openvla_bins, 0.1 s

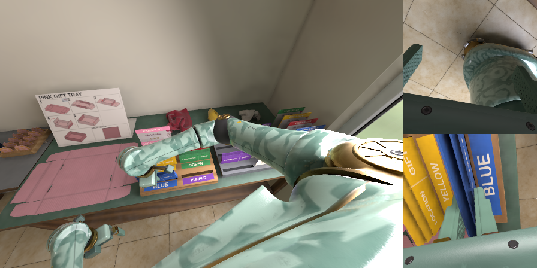R -191 182 574, 1 50 87, 18 85 -49, 13. L -383 441 543, 0 67 74, 85 -39 35, 110. Base. Head -32 48. Camera 1434, 0 -67 -74

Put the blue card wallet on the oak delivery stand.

127 128 130 122 129 127 23 128 128 128 128 128 128 255 128 128 128 128 128
